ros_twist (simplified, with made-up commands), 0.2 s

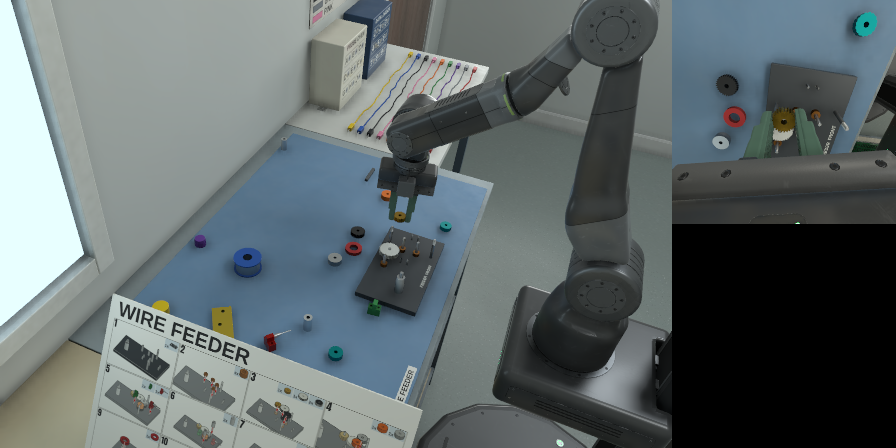R 446 -80 950, 0 0 -100, -97 -24 0, 23. Base. Camera 253 843 1688, 26 -72 -64, -92 -39 7

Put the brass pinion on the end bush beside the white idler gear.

twist: {linear: {x: -0.005, y: 0.230, z: -0.009}, angular: {x: 0.00, y: 0.00, z: -0.18}}
gripper: {position: 0.013}
cmd_vel: {linear: {x: 0.000, y: 0.000}, angular: {z: 0.00}}
